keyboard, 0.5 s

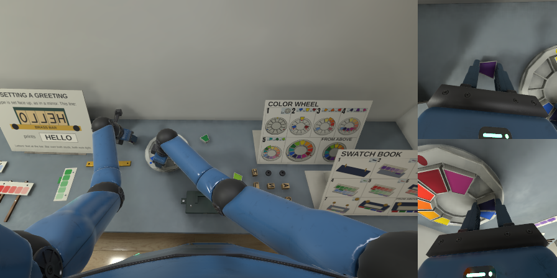R -216 814 412, -30 95 9, -27 0 -96, 36. L -380 822 538, 9 92 37, 97 1 -24, 36. Base. Head 0 57. Camera 848, 0 84 54, 100 0 0

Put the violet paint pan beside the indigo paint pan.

R> r1 s1 z14 L> x10
